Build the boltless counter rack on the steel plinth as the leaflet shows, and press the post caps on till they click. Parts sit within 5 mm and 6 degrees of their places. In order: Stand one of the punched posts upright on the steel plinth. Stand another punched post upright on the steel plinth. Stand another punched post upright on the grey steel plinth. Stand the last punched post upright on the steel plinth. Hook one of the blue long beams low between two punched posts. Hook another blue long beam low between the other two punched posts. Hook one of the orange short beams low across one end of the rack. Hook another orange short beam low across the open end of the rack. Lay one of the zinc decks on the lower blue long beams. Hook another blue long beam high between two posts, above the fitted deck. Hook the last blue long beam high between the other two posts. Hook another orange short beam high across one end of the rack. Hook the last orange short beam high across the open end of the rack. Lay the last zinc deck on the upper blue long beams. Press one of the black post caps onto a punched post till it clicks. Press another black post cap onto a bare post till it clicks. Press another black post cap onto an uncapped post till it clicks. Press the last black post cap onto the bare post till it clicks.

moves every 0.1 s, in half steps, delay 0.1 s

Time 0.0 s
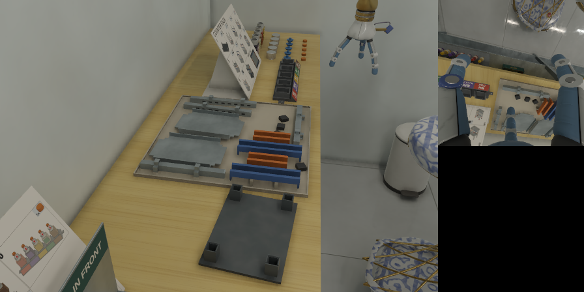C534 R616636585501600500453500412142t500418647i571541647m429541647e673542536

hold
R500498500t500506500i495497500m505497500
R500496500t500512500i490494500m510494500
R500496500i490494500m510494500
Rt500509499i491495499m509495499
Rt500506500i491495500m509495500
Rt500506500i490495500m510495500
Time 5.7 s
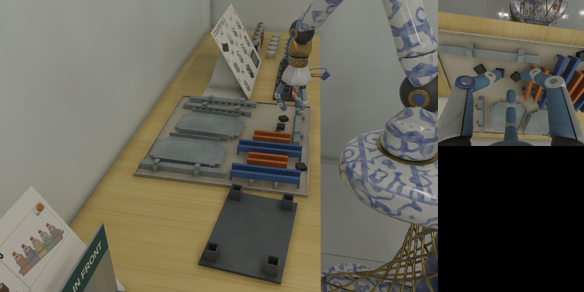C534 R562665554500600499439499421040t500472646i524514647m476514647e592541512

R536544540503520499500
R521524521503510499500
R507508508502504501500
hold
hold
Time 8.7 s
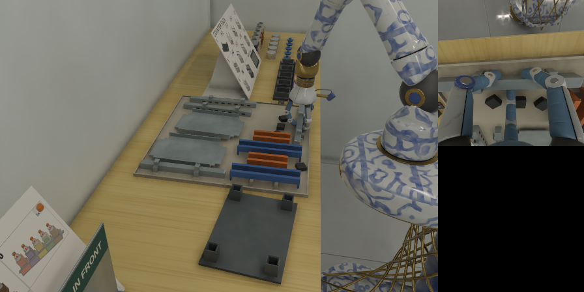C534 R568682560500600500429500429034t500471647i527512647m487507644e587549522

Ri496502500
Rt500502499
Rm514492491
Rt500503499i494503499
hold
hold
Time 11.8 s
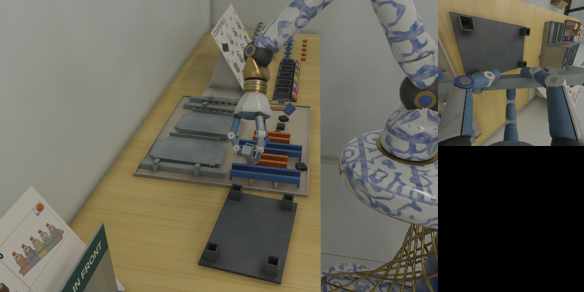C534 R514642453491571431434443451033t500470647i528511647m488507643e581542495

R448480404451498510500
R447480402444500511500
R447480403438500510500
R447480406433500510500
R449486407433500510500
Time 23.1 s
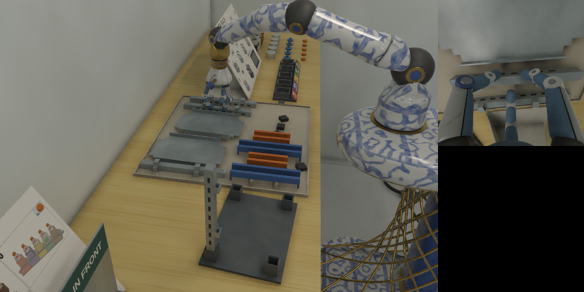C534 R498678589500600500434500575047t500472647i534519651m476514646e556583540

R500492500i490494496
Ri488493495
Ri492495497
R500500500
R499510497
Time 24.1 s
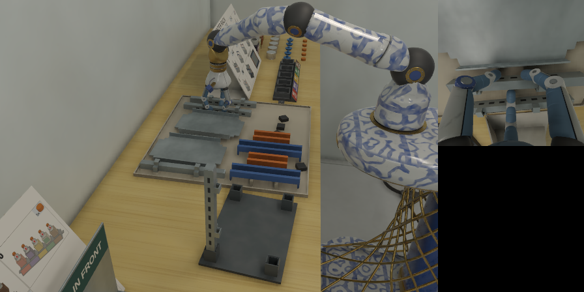C534 R498681588501600500434501575040t500472647i524514647m476514646e555586540

R500500500
hold
Rm509495501
Rm514492497
Rm517490492
Rm518489491
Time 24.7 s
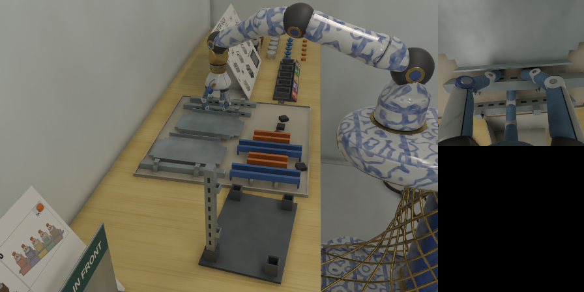C534 R498682588501600500434500575034t500471647i526513647m485509646e555586540

Rm517490490
Rm517490489
Rt500502499m517491489
Rt500503499i496503499
Ri495504499m515492491
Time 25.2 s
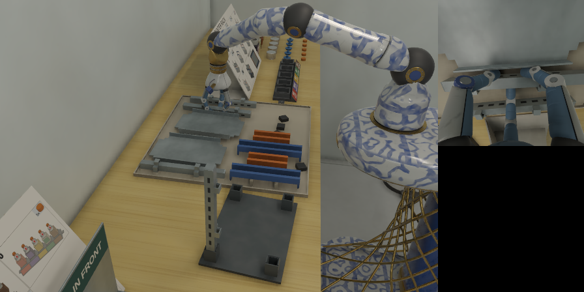C534 R498682588501600500434500576034t500470647i528511647m488507643e555586540

Ri494504499m514491491
hold
hold
R500486500
R500470500500498500500
R501448498
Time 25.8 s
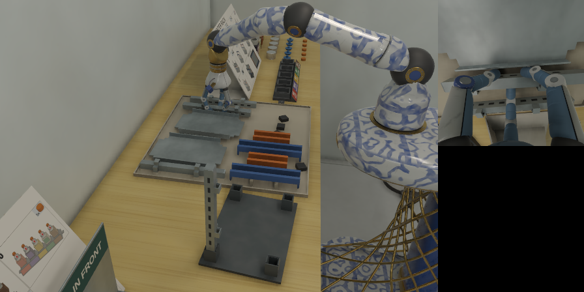C534 R498679588501600500434500575034t500470647i528511647m488507643e555584540

R501430498499494502500
R503412495500474500500
R505400489500454500500
R503396484500440500500
R504394482501432498500e524454492
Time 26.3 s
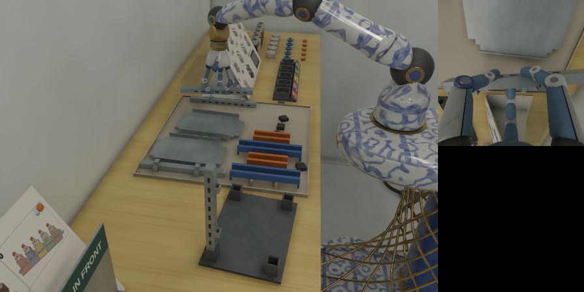C534 R498655586500600500414500551034t500470647i528511647m488507643e561571538

R504394482499428497500e524462492
R505394480498426499500
R506396483500426500500
R505398480501426498500
R507412472501428498500
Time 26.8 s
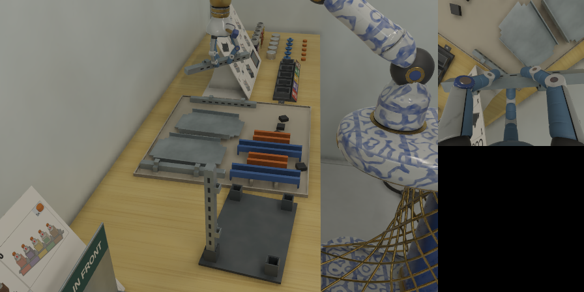C534 R499626580500600501401500484034t500470647i528511647m488507643e568560537

R508426464502428501500
R512444452504428502500
R515462441505428503500
R516480430507428503500
R517490422509428504500
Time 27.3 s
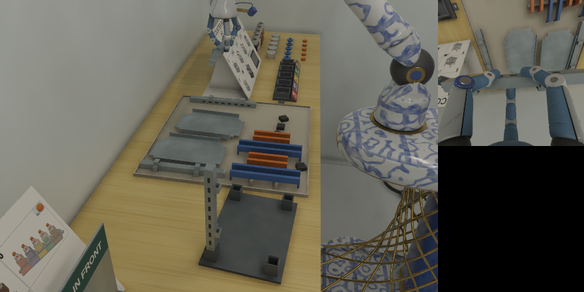C534 R502613566497600504434501425034t500470647i528511647m488507643e579548530

R518496420509428504500
R519498418509430504500
R522498413513432506500
R523498407519434511500
R527498398524438518500
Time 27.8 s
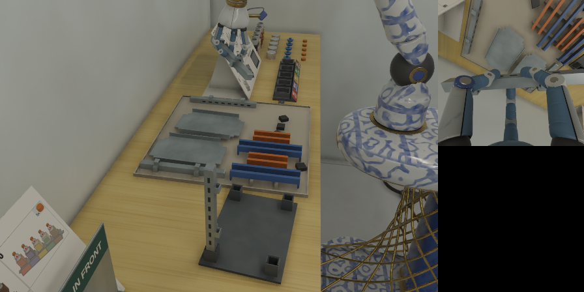C534 R507613543485598511494510401034t500470647i528511647m488507643e595537520

R529498388530444525500
R531500384535456533500
R530502386539464539500
R529512398540472541500
R526522408538476545500
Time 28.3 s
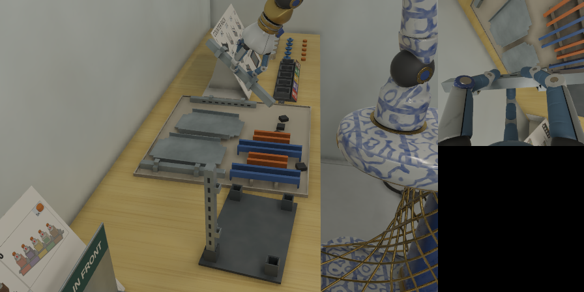C534 R514614514448580530524548415034t500470647i529511647m488507643e618530514

R520532425537482549500
R516542443533490551500
R511552454532494558500
R506560461531496564500e398556380
R503562466530498563500
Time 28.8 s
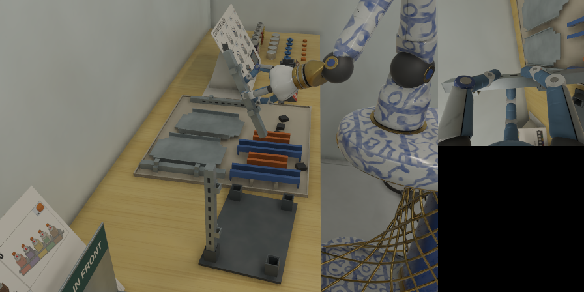C534 R517625498416533542499579438034t500470647i529511647m488507643e605536497

R503556470528498558500
R502540481519500543500
R501518494508500521500
hold
R500498504
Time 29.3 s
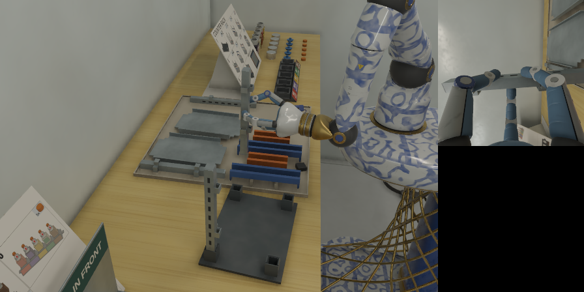C534 R517633493410500543475582449034t500470647i529511647m488507643e590554476

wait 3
R501498503
hold
R499498502
hold
hold
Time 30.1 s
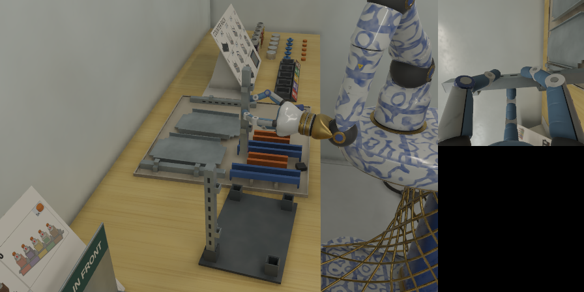C534 R517633494410500543475583449034t500470647i529511647m488507643e589554476

hold
B500505500
B500514500
B499524500
B499532500
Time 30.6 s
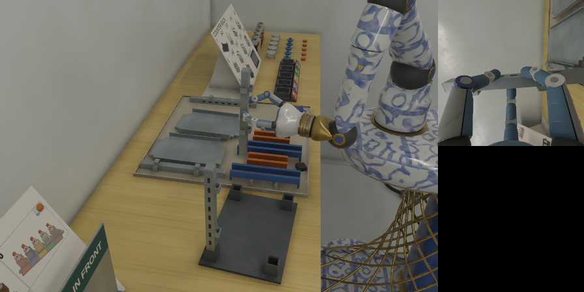C534 R516633488410500543475582449034t500470647i529511647m488507643e588554470

B499537500
B499538501
B499537501
B499533500
B500526500
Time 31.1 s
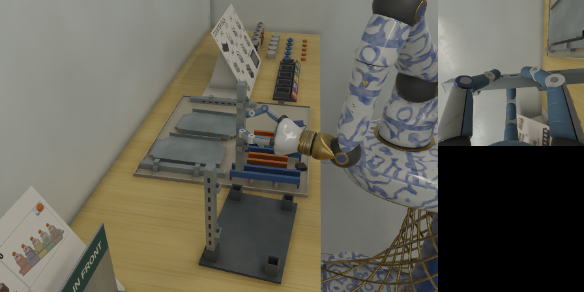C534 R513633468410500543475583449034t500470647i529511647m488507643e585554451

B500517500
hold
hold
hold
hold
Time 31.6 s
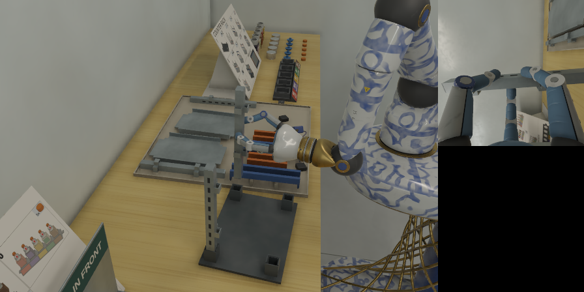C534 R512633465410500543475582449034t500470647i529511647m488507643e584554446

hold
hold
R500520504
R501540507
R500530504
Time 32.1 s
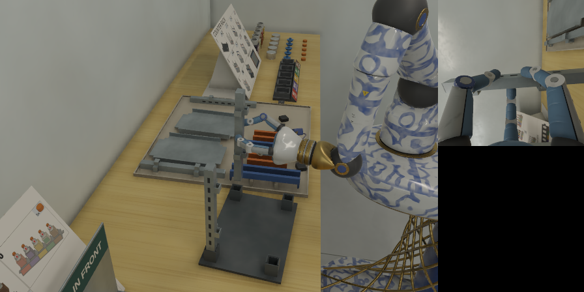C534 R512638465410500543475582449034t500470647i529511647m488507643e582557444

hold
R501498503500502500500
hold
R500500500
hold
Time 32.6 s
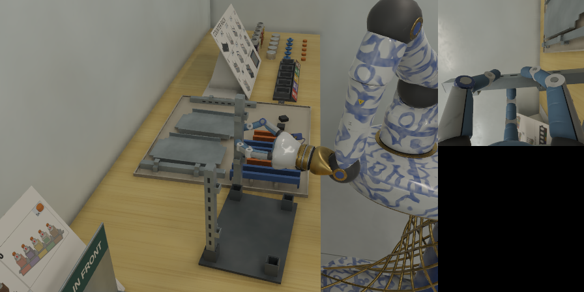C534 R512639466410500544475583449034t500470647i529511647m488507643e581558444

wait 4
R501500498
hold
hold
R500498500
hold
R498500499
R497506496
R495514496497498501500
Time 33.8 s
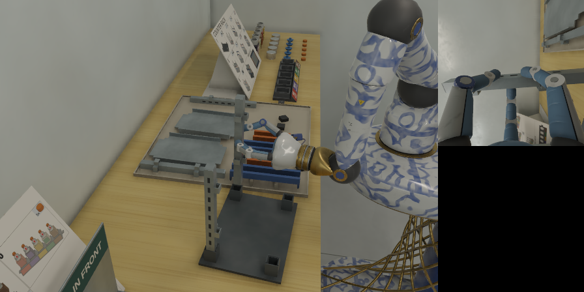C534 R512639465410500544475583449034t500470647i529511647m488507643e581559443

R497516496
R498516499
R500520500
R500524500
R500528500
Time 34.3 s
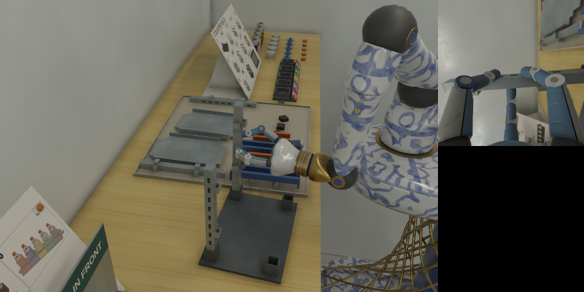C534 R511644464410500543475582448034t500470647i529511647m489507643e578564441

R500528500
R500524500
R500518500
hold
hold
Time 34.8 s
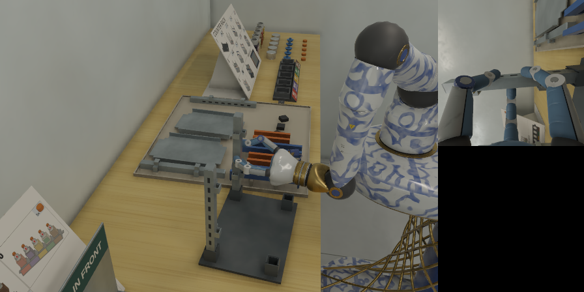C534 R511651464410500543475582448034t500470647i529511647m489507643e575570438

R502500501
hold
R500500500t500502499i496502499m511493493
Rt500501500i498501500m504498498
Rt500499500i501500500m499500500
Rt500499500i501501500m499501500
Rt500498500i502502500m499501500
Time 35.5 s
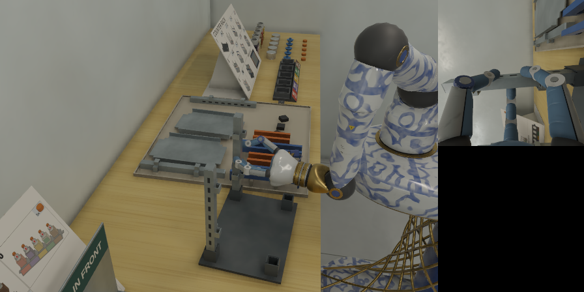C534 R511651464410500543475582448036t500469647i530510647m487508644e575570438

Rt500498500m499501500
Rt500498500i502502500
hold
Rt500501500
Rt500502500
hold
Ri499500500m499500500
Ri498500500
R502500501i497499500
R512500497
R527502495500502500500
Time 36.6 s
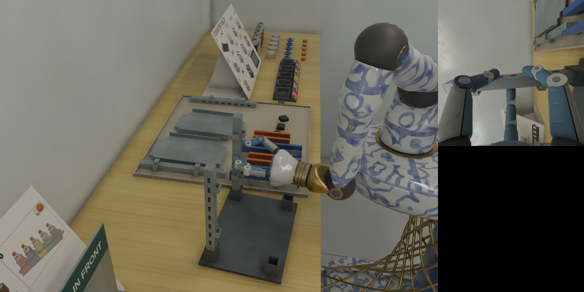C534 R512651464410500543475582448039t500469647i531512647m485509644e576569438

R541504502490510502500
R551506513480522506500i499501500m496503501
R546508538468534511500t500501500i498502500m491505502
R536510559457546515500i497503500m491505502
R529512569453550515500m493504502
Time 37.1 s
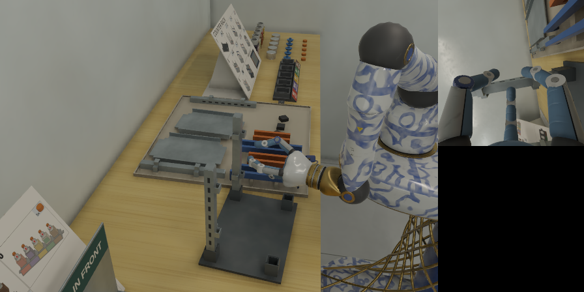C534 R524653470419504559460570440041t500469647i529513647m480512645e576568439

R529512574451550514500m496502501
R526512584453550515500t500501499
R523514595454550513500
R519516604454550513500
R518516606454548513500
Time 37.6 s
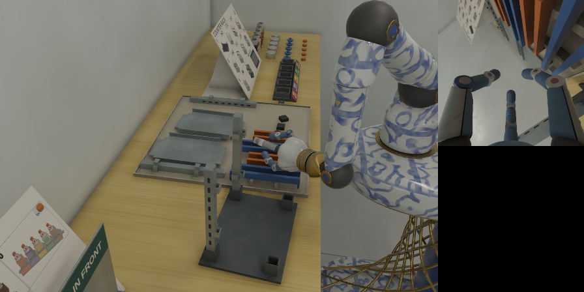C534 R532657494451527583424535444044t500470646i527515647m475515647e572559455

R517514608454546513500
R518514611454546513500
R518516611456546514500
R517516608456546512500
R518514611454546513500
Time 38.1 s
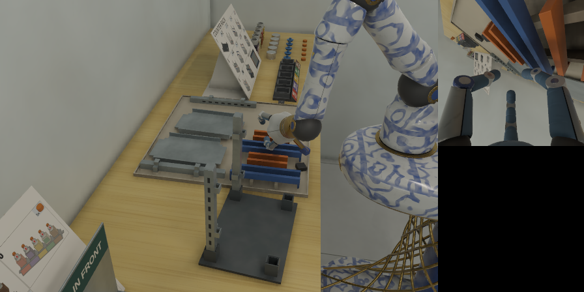C534 R538663524482558580403505475044t500470646i527515647m475515647e574548480

R518514611454546513500
R520514611456546514500
R510514609456542514500
R478512601460540514500
R444508589465536512500
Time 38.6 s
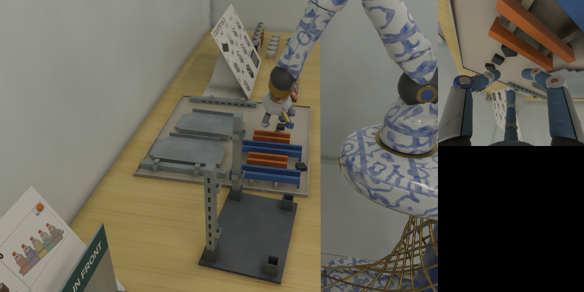C534 R542668553502585552402490520044t500470646i527515647m475515647e579545506

R421506577466532510500
R413506571468530511500e488558608
R412508569471528510500
R410508568471528510500
R410510568471528510500
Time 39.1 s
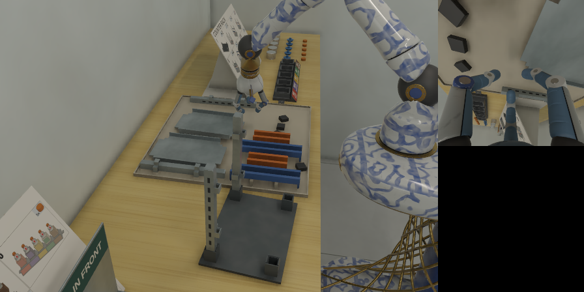C534 R520670573505597524415492552044t500470646i527515647m475515647e575562532

R413510567471528510500
R425510555476524508500
R443508539481518507500
R469506518491510505500
R490504502
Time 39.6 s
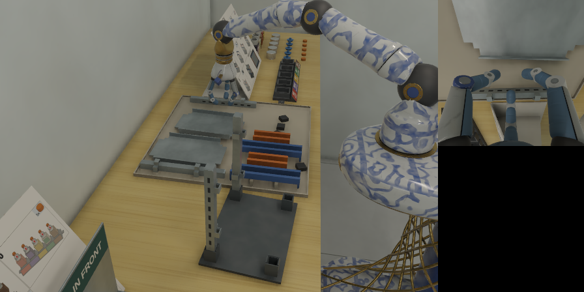C534 R501672588500600500429500570044t500470646i527515647m475515647e567590544

R497500496500500500500
hold
hold
hold
hold
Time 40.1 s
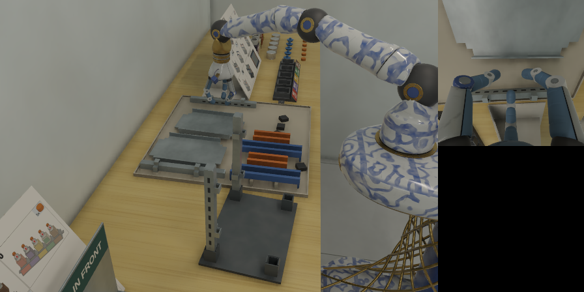C534 R500672588500600500429500571044t500470646i527515647m475515647e566591544

hold
R501500498
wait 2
R500500500
hold
B500497500
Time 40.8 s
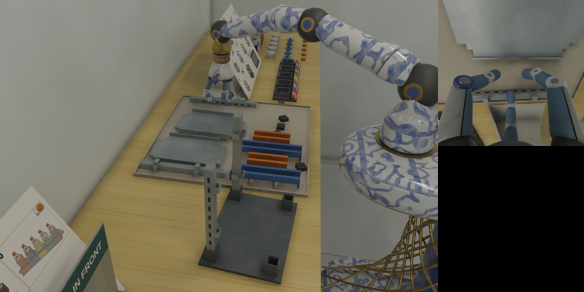C534 R500673588500600500429500571044t500470646i527515647m475515647e566591544

B501486500
B502474500
B502467500
B501468500
B501478500
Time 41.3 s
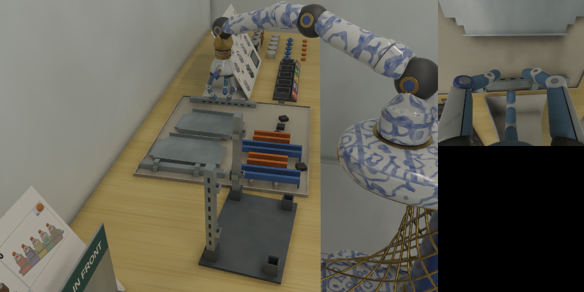C534 R502673601500600500429500571044t500470646i527515647m475515647e568591557

hold
hold
hold
hold
hold
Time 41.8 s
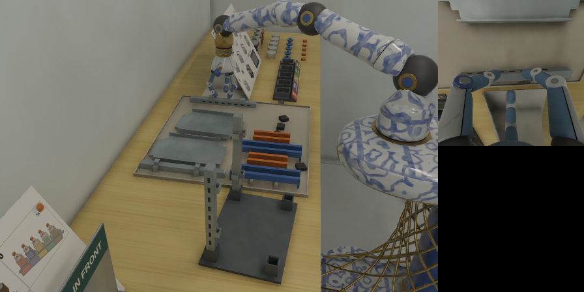C534 R503673603500600500429500571044t500470646i527515647m475515647e568591559

hold
hold
hold
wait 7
R501500503
hold
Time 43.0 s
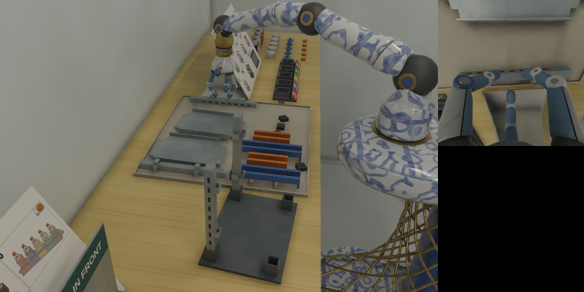C534 R503673603500600500429500571044t500470646i527515647m475515647e568591559

hold
hold
R502514501t500502500i496498499m503499499
R505528503t500508497i488494495m511494496
R505532503t500502499i495498498m504498499
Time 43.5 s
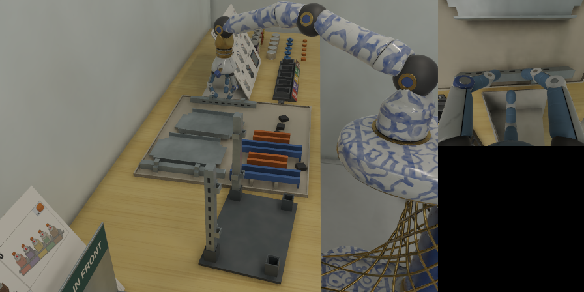C534 R503676603500600500429500571037t500473646i523513646m477513646e568592560

R502528501t500508497i488494495m511493496
R500524500t500497502i505503502m495503502
R500524500t500497502i506504503
Ri508506504m492505504
R500508500i506505503m495503502
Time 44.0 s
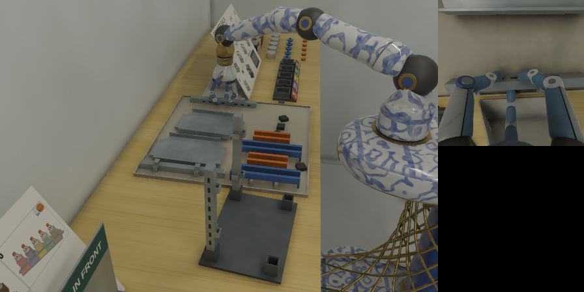C534 R503682604501600500429501571038t500473646i523513646m477513646e568595560

Ri501501500m498501500
hold
Rm508495500
Rm513492498
R500498500m517490493
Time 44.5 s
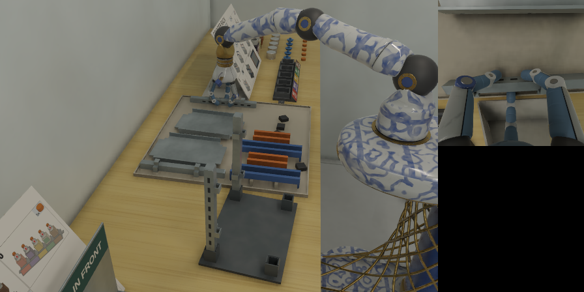C534 R504682604500600500429500571037t500472647i524514647m480511647e568595560

Rm518490490
Rm518490490
Rm517491489
Ri497502500m517491489
Rm517491489
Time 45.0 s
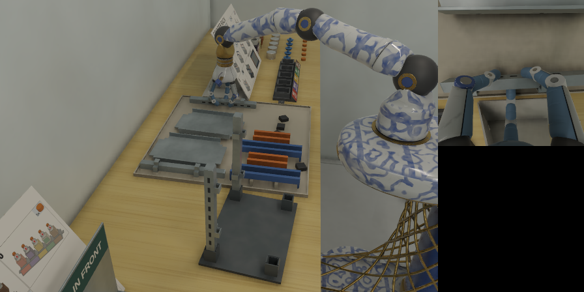C534 R504682604500600500429500571034t500470647i529511647m488507643e568595560

Ri495503500
Rt500503499m515491490
hold
hold
R500486500
R503470499
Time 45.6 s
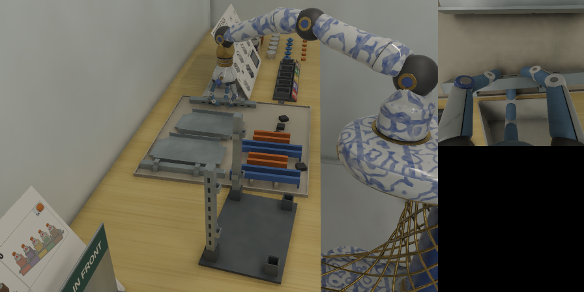C534 R503681604500600500429500571033t500470647i529511647m488507643e568594560

R508452493
R515436487503498499500
R518416486508492493500
R519402484515486487500
R515394483521480484500
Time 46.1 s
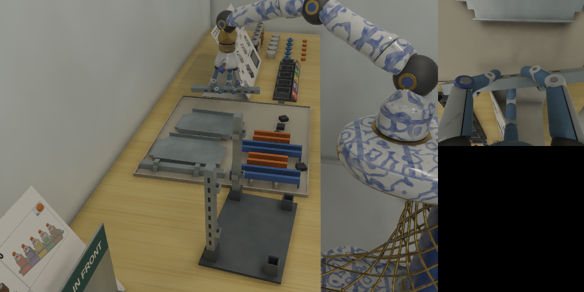C534 R507662601504600507425499566033t500471647i529511647m488507643e571578555

R518390482525476481500
R522390477529472476500
R530396470531470473500
R550418455533466467500e524426432
R571444441534466461500e533424427
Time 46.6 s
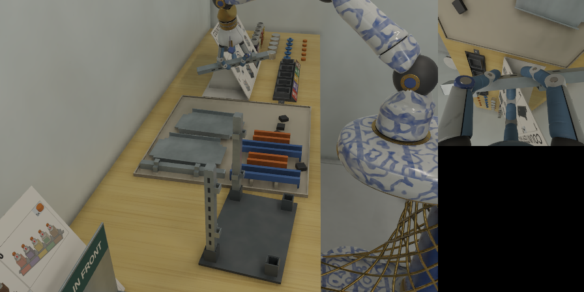C534 R515635594520591536410502543033t500471647i529511647m489507643e575558539

R584470432533468458500
R588492427531470457500
R589502425530472457500
R591502426529476454500
R591502426528478451500
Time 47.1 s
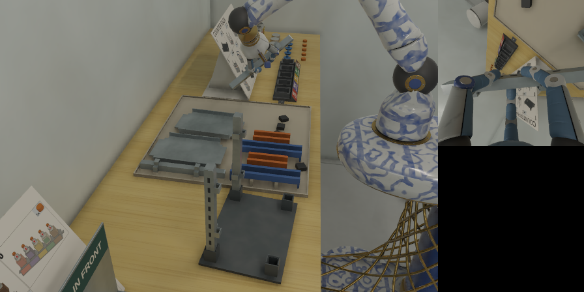C534 R539631576535565568407529521033t500471647i529511647m489507643e583544520

R587504431525480452500
R575502441522486459500
R559502455518490467500
R533502474510494480500
hold
